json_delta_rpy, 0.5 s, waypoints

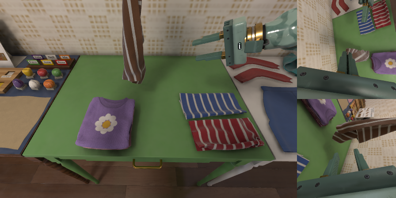R 558 -154 1077, 35 83 -44, 21 39 90, 40. L 611 39 1298, 28 -47 -84, -82 33 -46, 2. Base. Head 0 50. Camera 169 0 1306, 64 0 -77, 0 -100 0

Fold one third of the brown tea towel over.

{"right": {"position": {"x": 6.1, "y": -4.3, "z": 0.8}, "rotation": {"roll": 5.9, "pitch": 17.5, "yaw": -3.2}}, "left": {"position": {"x": -4.2, "y": 2.8, "z": 1.0}, "rotation": {"roll": -8.9, "pitch": 7.4, "yaw": 5.3}, "grip": 0.00}}
